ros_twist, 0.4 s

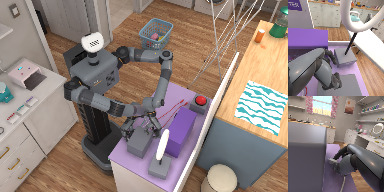R 386 -57 861, 44 -26 -86, -19 -96 19, 0, tips 22 48 119, 26 74 127, 6 44 75, -13 40 67. L 551 -21 1026, 1 -65 -76, -89 -36 30, 15, tips 17 -24 107, 26 -68 109, 6 -44 75, -13 -40 67. Base. Camera 1042 -642 2421, -42 47 -78, 74 67 1

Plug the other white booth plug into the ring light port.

right_twist: {linear: {x: 0.000, y: 0.000, z: 0.000}, angular: {x: 0.00, y: 0.00, z: 0.00}}
right_gripper: {position: 0.000}
right_thumb: {thumb_x: 0.002, thumb_y: 0.000, thumb_z: 0.008}
right_index: {index_x: -0.002, index_y: -0.027, index_z: -0.003}
right_middle: {middle_x: 0.000, middle_y: 0.000, middle_z: 0.000}
right_ring: {ring_x: 0.000, ring_y: 0.000, ring_z: 0.000}
left_twist: {linear: {x: 0.000, y: 0.000, z: 0.000}, angular: {x: 0.00, y: 0.00, z: 0.00}}
left_gripper: {position: 0.015}
left_thumb: {thumb_x: 0.000, thumb_y: 0.000, thumb_z: 0.000}
left_index: {index_x: 0.000, index_y: 0.000, index_z: 0.000}
left_middle: {middle_x: 0.000, middle_y: 0.000, middle_z: 0.000}
left_ring: {ring_x: 0.000, ring_y: 0.000, ring_z: 0.000}
cmd_vel: {linear: {x: 0.000, y: 0.000}, angular: {z: 0.000}}
